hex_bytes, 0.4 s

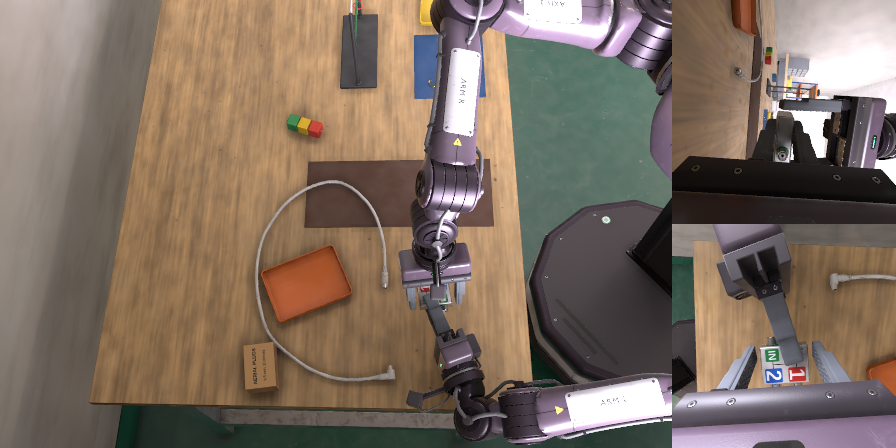R 60 1172 400, 3 96 -26, -100 0 -10, 68. L 51 1177 394, -32 0 95, 1 -100 1, 19. Camera 2024, -9 90 42, 100 10 0

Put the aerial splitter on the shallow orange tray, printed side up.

8048028088067EE7FFBEB800800800800800800FFF
